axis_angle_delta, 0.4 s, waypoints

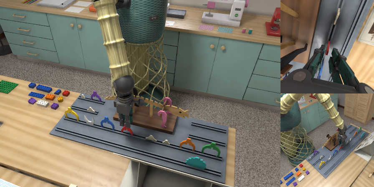R 707 -421 108, 0 0 -100, 71 -71 0, 22. Base. Camera 1408 -691 935, -68 33 -66, 45 89 -1

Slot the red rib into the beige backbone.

position: 0.0 0.0 -3.2
